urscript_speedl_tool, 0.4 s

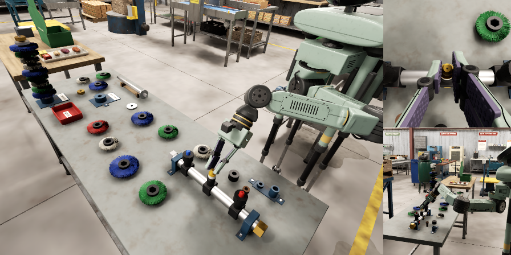R 94 481 428, -46 77 -44, -69 0 73, 14. Base. Camera 617, 3 61 79, 100 -5 0

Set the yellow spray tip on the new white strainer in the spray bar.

speedl(in_tool([0.000, 0.000, 0.000, 0.00, 0.00, 0.00]), a=5)
rq_move(199)
set_base([0.000, 0.000, 0.000])
